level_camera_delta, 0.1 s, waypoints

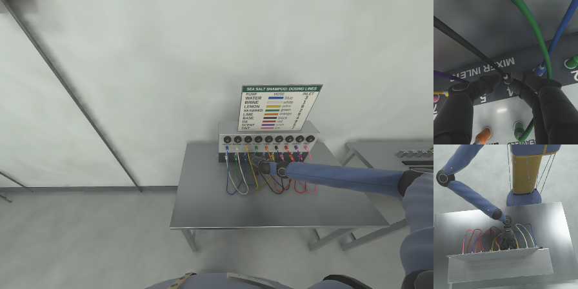R 282 810 712, 3 60 80, -94 -26 22, 18, tips 0 -22 176, 15 20 178, -15 17 177. Base. Camera 1745, 0 68 73, 100 0 0

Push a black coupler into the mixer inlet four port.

R499498492500500500513t500495500i500505500m500512501 B500500500
